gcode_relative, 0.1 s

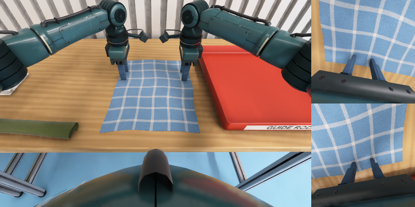R 577 -109 16, 1 0 -100, 100 -2 1, 40. L 582 121 16, 0 0 -100, -100 2 0, 40. Base. Head 0 49. Camera 108 0 375, 66 0 -75, 0 -100 0

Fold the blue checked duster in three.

T1 G91 G1 X-0.4 Y0.1 Z-0.7
T2 G91 G1 X0.2 Y0.2 Z-0.5
